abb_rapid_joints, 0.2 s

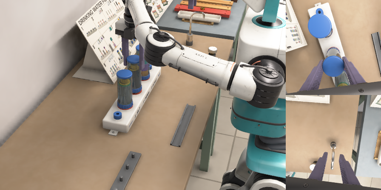R joints 132 72 -122 70 -82 102 -2, 430 -577 1067, 0 0 -100, -5 -100 0, 36. L joints 98 -4 -85 55 -86 98 -40, 524 -45 1021, 0 0 -100, -99 16 0, 56. Torso joints 370. Base. Camera 51 1238 1807, 27 -78 -56, -95 -32 0
T_ROB_R: MoveAbsJ [131.9,72.0,-122.0,69.5,-81.7,101.9,-2.1], vmax, fine, tool0;
T_ROB_R: g_MoveTo 35.8;
T_ROB_L: MoveAbsJ [97.7,-4.1,-85.2,54.5,-86.2,97.8,-39.8], vmax, fine, tool0;
T_ROB_L: g_MoveTo 55.5;
Set_torso [369.6];
Set_base [0.0,0.0,0.0];

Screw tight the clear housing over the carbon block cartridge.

T_ROB_R: MoveAbsJ [131.8,72.0,-122.0,69.4,-81.7,101.9,-2.1], vmax, fine, tool0;
T_ROB_L: MoveAbsJ [97.5,-4.3,-84.8,54.0,-86.6,98.0,-68.8], vmax, fine, tool0;
T_ROB_L: g_MoveTo 45.6;
